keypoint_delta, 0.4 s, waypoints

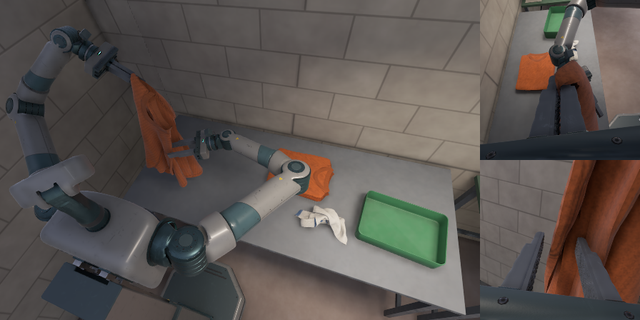R -387 854 679, -99 11 -6, -6 0 100, 44. L -418 555 760, 77 61 -20, -25 -1 -97, 3. Base. Camera 1342, -8 81 58, 100 10 0

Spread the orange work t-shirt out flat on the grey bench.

R500500500 L499500499503500506500500497 B500500500
